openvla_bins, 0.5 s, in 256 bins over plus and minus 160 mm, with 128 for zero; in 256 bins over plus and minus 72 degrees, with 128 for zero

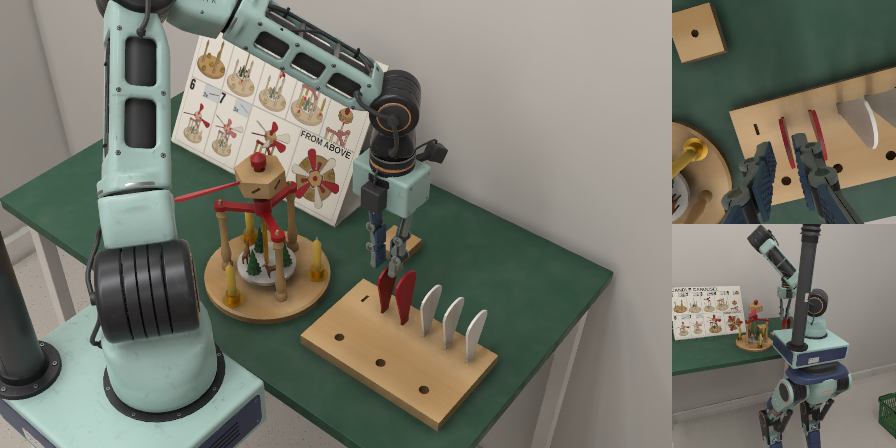R 77 52 1331, 0 75 66, 78 42 -47, 20. Base. Camera 1061, 0 -75 -67

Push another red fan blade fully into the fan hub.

128 141 139 128 128 128 37 128 128 128
